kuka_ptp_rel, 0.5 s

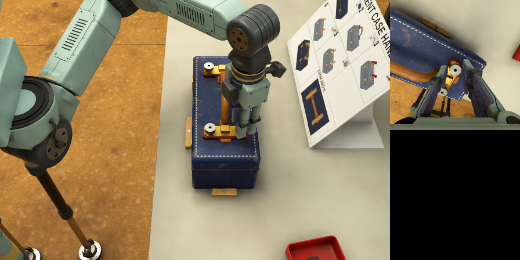R joints -62 114 73 107 62 98 -73, 658 16 971, 0 0 -100, 38 -93 0, 30. Torso joints 577. Base. Camera 521 -524 1639, 4 62 -78, 100 -8 -1

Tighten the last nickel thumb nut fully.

PTP_REL {A1 -0.10, A2 0.28, A3 0.05, A4 0.26, A5 -0.12, A6 -0.25, A7 -58.83}
GRIP(29.3)
